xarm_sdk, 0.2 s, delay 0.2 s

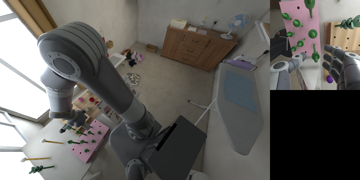R 387 249 989, 4 1 -100, 99 14 4, 51, tips 0 -38 176, 30 36 178, 0 37 178, -30 36 178. Base. Camera -9 106 1695, 41 -40 -82, -70 -71 0
arm.set_servo_cartesian([386.7, 248.9, 988.8, 177.6, -0.3, 98.2])
arm.set_gripper_position(286)
arm.move_thumb(0.0, -38.0, 175.8)
arm.move_index(30.3, 35.7, 178.2)
arm.move_middle(0.0, 36.7, 177.9)
arm.move_ring(-30.3, 36.1, 177.7)
base.move(0.0, 0.0, 0.0)

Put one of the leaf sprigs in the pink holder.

arm.set_servo_cartesian([386.8, 249.1, 996.1, 177.6, -0.3, 98.2])
arm.set_gripper_position(291)
arm.move_thumb(0.0, -38.2, 175.7)
arm.move_index(30.3, 35.8, 178.1)
arm.move_middle(0.0, 36.9, 177.9)
arm.move_ring(-30.3, 36.5, 177.6)
